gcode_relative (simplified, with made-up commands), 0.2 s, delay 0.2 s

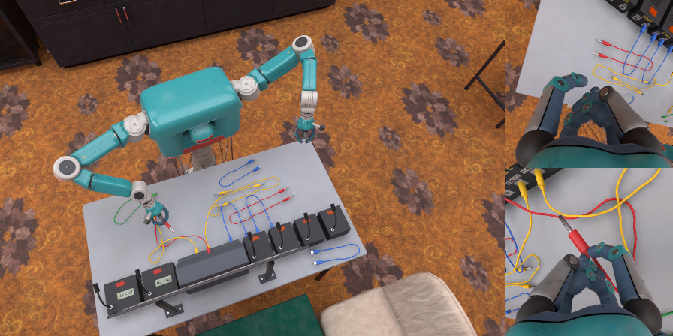R 385 -313 103, 47 18 -87, -81 -31 -50, 0, tips 0 18 96, 8 0 121, 0 -16 69, -7 0 121. L 361 415 294, 38 -17 -91, 82 -38 42, 0, tips 0 -18 96, 12 0 123, 0 16 68, -12 0 123. Base. Camera 1033 -185 1659, -42 21 -88, 42 91 1

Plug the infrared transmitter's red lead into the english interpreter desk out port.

T1 G91 G1 X20.1 Y-37.9 Z-19.2 A-0.1 B0.1 C-9.5 S0.0
T2 G91 G1 X-0.4 Y0.0 Z0.2
